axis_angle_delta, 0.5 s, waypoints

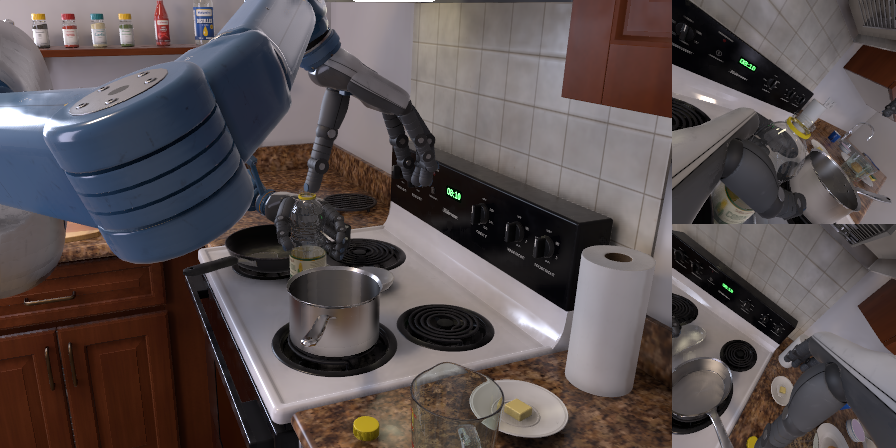R 608 -288 374, 0 0 -100, 100 0 0, 136, tips 21 -16 175, 30 148 177, 6 149 178, -18 150 173, -40 147 146. L 650 73 133, -16 -94 -30, -98 17 0, 93, tips 22 -10 177, 29 -124 178, 6 -124 178, -18 -124 173, -39 -127 155. Camera 241 -1120 615, 34 88 -33, 93 -36 0

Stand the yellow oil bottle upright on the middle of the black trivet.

right position: -0.1 0.1 0.1; rotation: -0.83 0.31 -0.47 0.3; thumb: 0.0 0.0 0.0
left position: 0.0 0.1 -0.1; rotation: 0.39 -0.59 -0.70 0.1; gripper: 9.3; thumb: 0.0 0.0 0.0; index: 0.0 0.0 0.0; middle: 0.0 0.0 0.0; ring: 0.0 0.0 0.0; little: 0.0 0.0 0.0
